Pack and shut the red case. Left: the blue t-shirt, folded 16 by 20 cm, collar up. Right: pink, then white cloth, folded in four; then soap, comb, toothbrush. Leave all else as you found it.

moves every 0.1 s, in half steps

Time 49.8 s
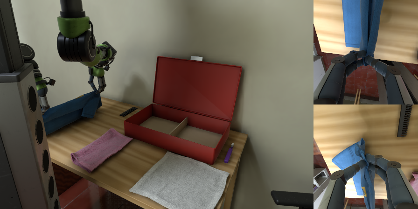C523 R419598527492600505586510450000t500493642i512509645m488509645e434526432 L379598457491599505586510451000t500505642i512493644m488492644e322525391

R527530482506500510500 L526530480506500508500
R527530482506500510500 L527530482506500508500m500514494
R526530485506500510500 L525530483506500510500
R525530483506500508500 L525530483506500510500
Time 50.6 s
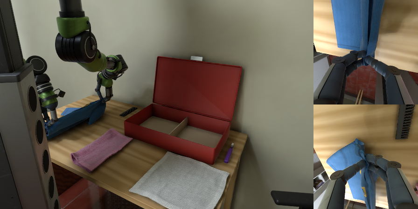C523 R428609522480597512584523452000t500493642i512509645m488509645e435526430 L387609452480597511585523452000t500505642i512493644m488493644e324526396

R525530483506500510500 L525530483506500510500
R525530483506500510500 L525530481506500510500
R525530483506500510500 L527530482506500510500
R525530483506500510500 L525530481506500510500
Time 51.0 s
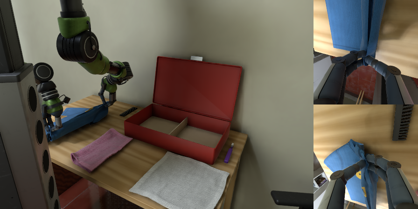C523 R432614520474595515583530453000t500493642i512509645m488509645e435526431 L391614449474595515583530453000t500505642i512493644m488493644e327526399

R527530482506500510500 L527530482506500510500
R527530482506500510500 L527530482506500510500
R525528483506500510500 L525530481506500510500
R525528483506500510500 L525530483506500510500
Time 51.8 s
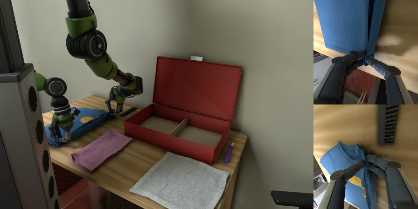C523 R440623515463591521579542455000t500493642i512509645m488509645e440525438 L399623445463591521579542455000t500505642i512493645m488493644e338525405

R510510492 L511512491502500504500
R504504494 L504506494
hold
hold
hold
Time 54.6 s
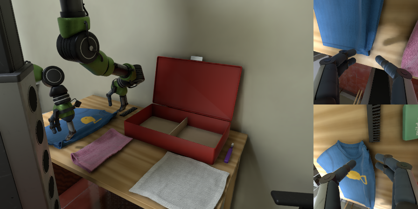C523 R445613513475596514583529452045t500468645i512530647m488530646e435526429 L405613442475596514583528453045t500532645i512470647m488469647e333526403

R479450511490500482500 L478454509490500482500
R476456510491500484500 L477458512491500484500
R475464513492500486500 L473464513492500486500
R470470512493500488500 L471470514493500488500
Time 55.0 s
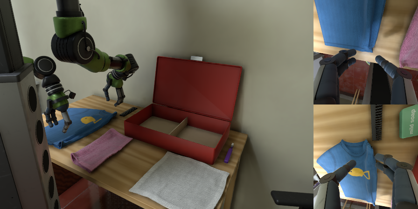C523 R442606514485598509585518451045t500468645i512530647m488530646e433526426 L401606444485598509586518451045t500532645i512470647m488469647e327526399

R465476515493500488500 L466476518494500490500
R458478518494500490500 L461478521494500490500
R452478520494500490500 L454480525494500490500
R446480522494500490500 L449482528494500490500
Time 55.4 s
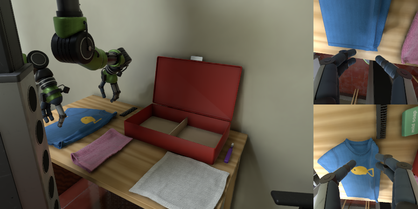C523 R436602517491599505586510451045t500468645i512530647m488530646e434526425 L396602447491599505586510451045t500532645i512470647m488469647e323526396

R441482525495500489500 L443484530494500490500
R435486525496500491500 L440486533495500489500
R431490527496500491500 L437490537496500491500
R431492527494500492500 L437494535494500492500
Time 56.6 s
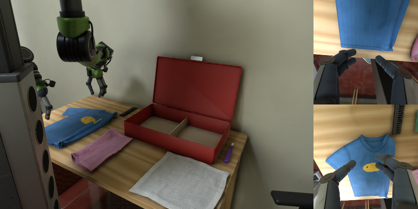C523 R419600524500600500587500450045t500468645i512530647m488530646e434526431 L380600456500600500587500450045t500532645i512470647m488469647e323525392

R486530514499500498500t500501500i500499500m500499500 L484532509t500499500i500502500
R483542516 L480542510503500501500i500501500
R480548519 L479548511m500501500
R482550518499500498500t500501500 L479550511t500499500
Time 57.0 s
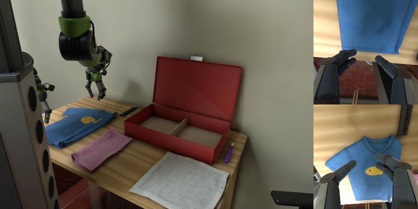C523 R417606527501600500587499450043t500469645i512529647m488530646e434525436 L377606458499600500587501450043t500531645i512471647m488470647e324525393

R483550516 L480550510501500502500i500501500
R486548512499500498500t500504499i500497499m500497499 L484550509t500499500
R489548509t500501500i500499500m500499500 L487548505502500504500
R493546505 L492548501
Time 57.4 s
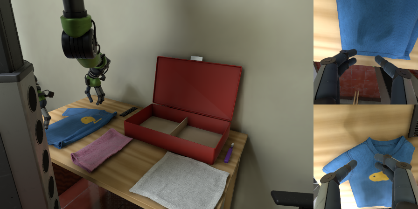C523 R414614530502600499587498450040t500471645i512528646m488528646e433525442 L375614460498600501587502450042t500530645i512471647m488471647e326526396

R496546502 L496546500
R497546499 L498546501
R499544498 L499544498
R499538498 L499538498
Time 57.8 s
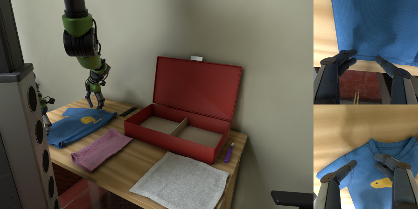C523 R414622530502600499587498450041t500471645i512528647m488529646e433524446 L374622460497600501587503450042t500530645i512471647m488471647e327526399

R499530498 L499532498
R499522498 L500524500
R499516498 L499518498
hold
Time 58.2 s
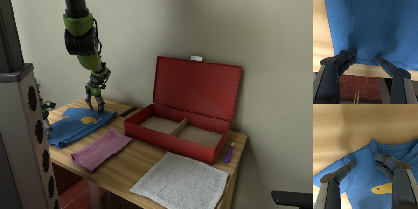C523 R414626530502600499587498450041t500471645i512528647m488529646e433523450 L374626460498600501587503450042t500530645i512471647m488471647e328526401

R501506497 L499506498
hold
Rt500499500 Lm500501500
hold
Rt500498501
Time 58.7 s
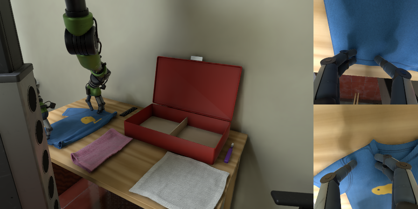C523 R414627530502600500587498450040t500471645i512529647m488529646e433523450 L374627460498600501587502450041t500529645i512471647m488471647e329526402

Lt500501501
Li500500499
R501506497498500496500t500502500i500498500m500498500 L499506498t500498500i500503499m500503499
R503506497496500495500t500508498i500493499m500493499 L501506497t500493498i500507498m500507498
R503506497495500493500t500516495i500487497m500487497 Lt500485496i500512497m500512497
R504506494t500524492i500481495m500482495 L503506497t500478492i500518495m500517495
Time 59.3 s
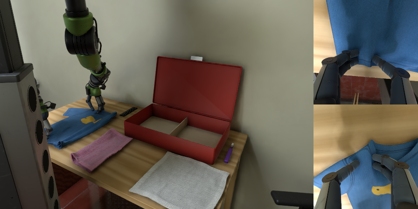C523 R414627530503600498587496450023t500481642i512521645m488521645e433523451 L374627460498600501587502451024t500520643i512479645m488479645e329526402

R504504494t500521493i500483495m500483495 L502504495t500479492i500517495m500517495
R504500494t500511497i500489497m500489497 L504502494t500487496i500512497m500512497
R506498493t500501502i500496501m500496501 L504500494t500497501i500505500m500505500
Rt500496504i500500502m500500502 L504500494t500503504i500500502m500499502
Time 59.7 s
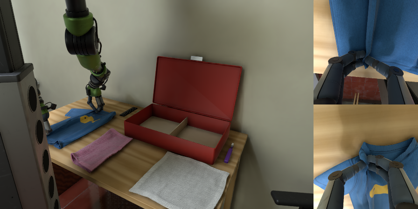C523 R415627530504600497587495450000t500493640i512510643m488511643e433523450 L375628459497600501587503450000t500506639i512491642m488491642e329526402

R505500496i500501502 L505500496t500504503i500498502m500498502
R505502496t500493504i500505502m500504502 L505500496t500508504i500495503m500495503
R505502496t500491503i500507502m500506502 Lt500510504i500492503m500493503
R505502496t500490504i500508503m500507503 L503502497t500510504i500492503m500493503
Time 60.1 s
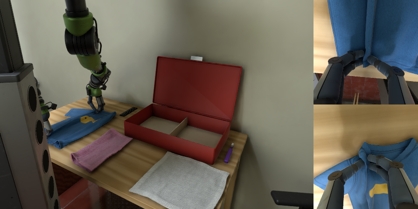C523 R416627529504600498587495450008t500488643i512513645m488514645e433523450 L376627459497600501587503450009t500513643i512487645m488487645e329526402

R504502494t500492503i500505502m500505502 L503502497t500506504i500495503m500495503
R504504494t500493503i500504502 L504504494t500503502i500499501m500498501
R504506494t500498501i500499500m500499500 Lt500495499i500505499m500505499
R506506493t500506498i500494498m500493498 L504506494t500488495i500512496m500512496
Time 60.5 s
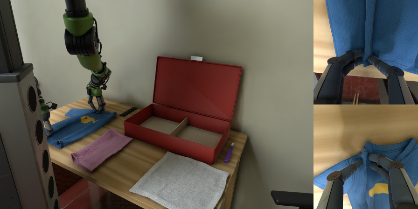C523 R416627529504600498587495450013t500485644i512516646m488516646e433523449 L376627459498600501587503451009t500513643i512487645m488486645e329526402

R506506493t500514494i500487495m500487495 Lt500481490i500517493m500517493
R506506493t500521490i500483493m500482493 L505504496t500484492i500514494m500514494
R506502493i500485494 L505502496t500487494i500512496m500512496
Rt500514493m500487495 L505500496i500511496m500511496
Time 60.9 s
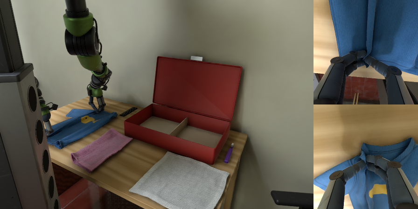C523 R417627529504600497587495450000t500493641i512507643m488508644e433523449 L377627458497600501587503451000t500506641i512493643m488493643e329526402

R504500494t500514493 L504500494t500487494i500512496
R505500496m500487495 L504502494t500486493i500513495m500513495
R505502496
Ri500488495
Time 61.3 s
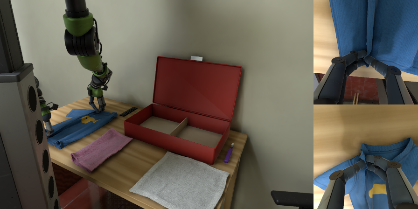C523 R418627528504600497587495450000t500493641i512507643m488508644e433523449 L378627458497600501587503450000t500506641i512494644m488494644e329526402

hold
Rt500515492 Lt500485492
Rm500487494 Li500513494m500513494
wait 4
R501498497 L501498497
R503492497501500502500 L502494495
R506482493502500504500 L504482494
R508470494504500505500 L505472491499500498500
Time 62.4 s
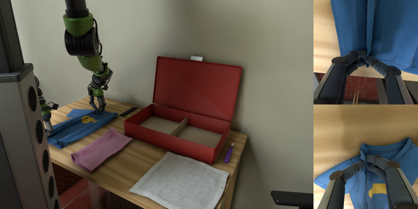C523 R418627528504600497587495450000t500493641i512507644m488508644e434524447 L378626458497600501587503451000t500506641i512494644m488494644e328526401

R512460493504500505500 L509462490498500496500
R515454489505500507500 L511456489498500494500t500484492
R517452489 L514454488
R519454488 L518454486i500514494
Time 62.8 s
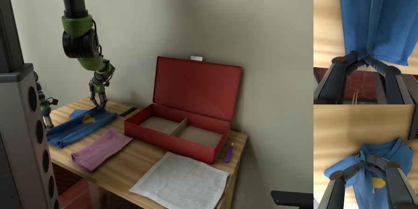C523 R420620527500600500587500450000t500493641i512507644m488508644e434525441 L380620456500600500587500450000t500506642i512494644m488494644e326526398

R521454487 L522456484m500514493
R524456486 L524456484t500484491
R524460486 L524460486
R522466486 L522466484
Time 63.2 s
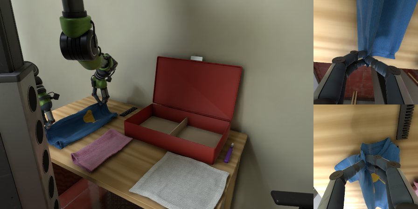C523 R424613525500600500587500450000t500493641i512507644m488508644e435525436 L384613454500600500587500450000t500506642i512494645m488494644e325526395

R517474489 L516474487
R513482490 L511482491
L506490493
R503494497
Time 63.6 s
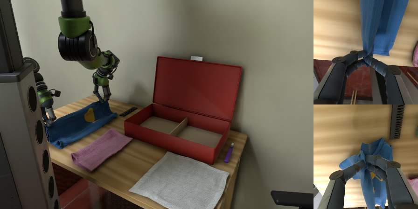C523 R427609523500600500587500450000t500493641i512507644m488508644e435526433 L386609453500600500587500450000t500506642i512494645m488494644e324526395

L501498497
hold
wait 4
R503494497 L501496497
R505490496 L505492496
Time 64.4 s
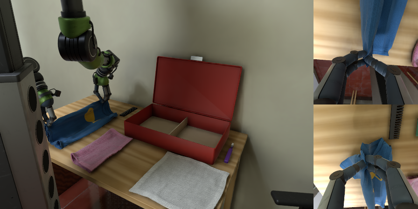C523 R427609523500600500587500450000t500493641i512507644m488508644e435526433 L386609453500600500587500451000t500506642i512494645m488494644e324526395

R511482491 L511484491
R517476489 L516476487
R524468484 L524468484
R527464482 L527464482
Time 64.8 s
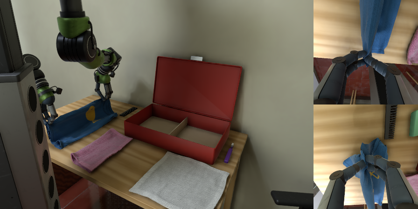C523 R430605522500600500587500450000t500493641i512507644m488508644e435526431 L389605451500600500587500450000t500506642i512494645m488494644e323525394

R531460481 L530462479
R531460481 L530462479
R532462478499500498500 L532462478499500498500
R532462478 L532462478498500496500
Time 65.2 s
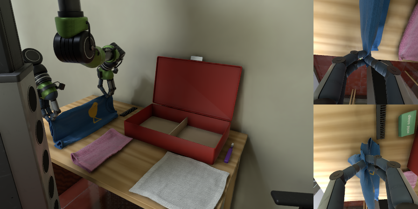C523 R435599519500600500587500450000t500493641i512507644m488508644e434526427 L394599448500600500587500450000t500506642i512494645m488494644e322525394

R533462480498500496500 L534462477498500494500
R535464479496500495500 L534464477496500495500
R532468478495500493500 L530468479496500495500
R528472480 L527472482496500495500
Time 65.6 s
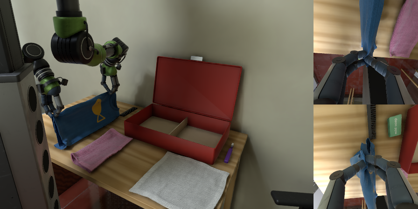C523 R440594516503600498587497450000t500493641i512507644m488508644e433526425 L400594445503600498587497451000t500506642i512494645m488494644e322525395

R522478484498500494500 L522480484
R515484489 L515486489498500496500
L510492492
hold
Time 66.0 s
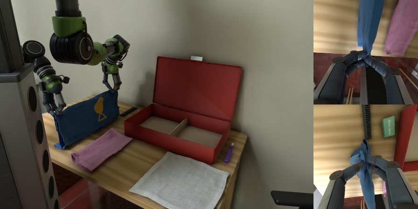C523 R443591514505600498587495450000t500493641i512507644m488508644e433526424 L402591443504600497587495451000t500506642i512494645m488494644e322525395

hold
hold
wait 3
R501496497 L501498497
R505492496501500502500 L502498495
